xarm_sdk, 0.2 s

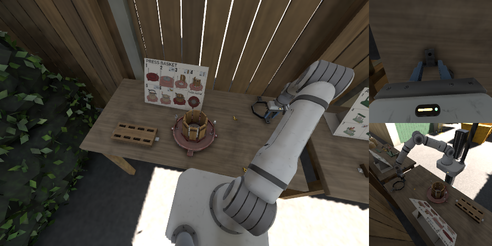R 645 -256 49, 1 0 -100, -18 98 0, 38. Base. Camera -8 166 784, 54 12 -83, 22 -98 0
arm.set_servo_cartesian([644.6, -255.6, 48.9, -180.0, 0.5, -169.9])
arm.set_gripper_position(292)
base.move(0.0, 0.0, 0.0)

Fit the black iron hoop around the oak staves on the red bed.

arm.set_servo_cartesian([645.4, -255.5, 26.4, -180.0, 0.5, -169.9])
